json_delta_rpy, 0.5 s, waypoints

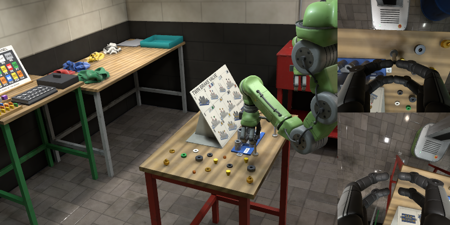R 265 -490 127, 0 0 -100, -29 96 0, 16, tips 19 -16 131, 18 16 131, -18 16 131, -18 -17 131. L 339 57 87, 0 0 -100, -1 100 0, 4, tips 18 11 131, 18 -9 131, -18 -6 129, -18 6 129. Base. Camera -116 1402 882, 49 -77 -41, -86 -50 -9

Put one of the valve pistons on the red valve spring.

{"right": {"position": {"x": 0.6, "y": -0.7, "z": -0.6}, "thumb": {"thumb_x": 0.0, "thumb_y": 0.0, "thumb_z": -0.4}, "index": {"index_x": 0.0, "index_y": 0.4, "index_z": -0.4}, "middle": {"middle_x": 0.0, "middle_y": 0.6, "middle_z": 0.0}, "ring": {"ring_x": 0.0, "ring_y": -0.1, "ring_z": -0.2}}, "left": {"position": {"x": 92.2, "y": -100.3, "z": 73.0}, "rotation": {"roll": 0.1, "pitch": 0.1, "yaw": -0.1}, "grip": 0.00, "thumb": {"thumb_x": 0.0, "thumb_y": -4.7, "thumb_z": -2.7}, "index": {"index_x": 0.0, "index_y": 7.4, "index_z": -4.1}, "middle": {"middle_x": 0.0, "middle_y": 4.5, "middle_z": -2.5}, "ring": {"ring_x": 0.0, "ring_y": -4.5, "ring_z": -2.5}}, "base": {"forward": -0.1, "left": 0.0, "turn_left": 0.0}}
